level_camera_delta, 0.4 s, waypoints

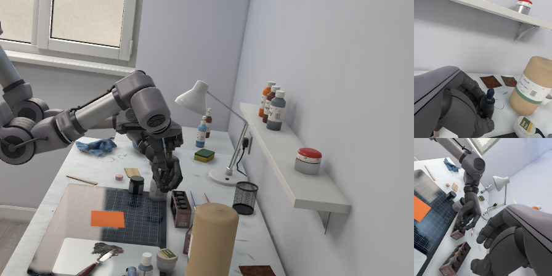R -42 455 1266, 27 94 19, 1 -20 98, 26, tips 15 27 125, 22 67 125, 5 68 125, -11 40 66, -27 37 59. L -35 592 1442, 7 66 -75, -100 0 -10, 18, tips 14 -30 125, 22 -62 124, 5 -64 125, -12 -43 56, -28 -40 51. Base. Camera 767, 4 29 96, 99 -15 0

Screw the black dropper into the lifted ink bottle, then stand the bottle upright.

R498499486500503501499t500500500i500501500m500500500r500500501l500500500 L490562546499464500485t505461482i498521492m500521489r500501501l500500500
